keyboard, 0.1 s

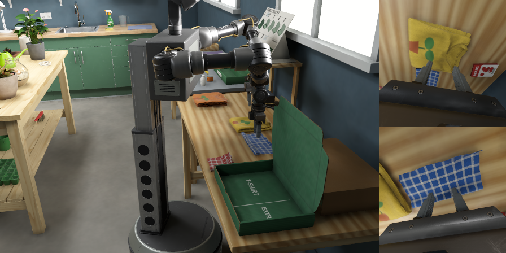R 321 773 1632, 0 100 0, 8 0 -100, 43. L 346 709 1878, 1 99 -14, 99 1 15, 51. Base. Camera 1658, -1 41 91, 100 2 0

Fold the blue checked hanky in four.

R> a1 f9 w1 z3 L> a3 w4 l1
